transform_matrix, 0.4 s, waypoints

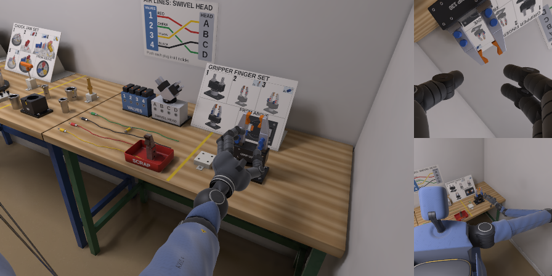R 792 -343 219, 87 50 2, -41 70 59, 55, tips 0 -39 177, 15 38 178, -15 38 178. Base. Camera 280 -813 673, 52 67 -54, 81 -58 5
matrix: -0.281 -0.410 0.868 0.792 0.516 0.698 0.497 -0.343 -0.809 0.587 0.015 0.219; gripper: 0.055; thumb: 0.000 -0.039 0.177; index: 0.015 0.038 0.178; middle: -0.015 0.038 0.178
base: 0.000 0.000 0.000

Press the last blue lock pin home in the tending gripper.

matrix: -0.283 -0.415 0.865 0.785 0.516 0.695 0.502 -0.347 -0.809 0.588 0.018 0.224; gripper: 0.056; thumb: 0.000 -0.040 0.176
base: 0.000 0.000 -0.001
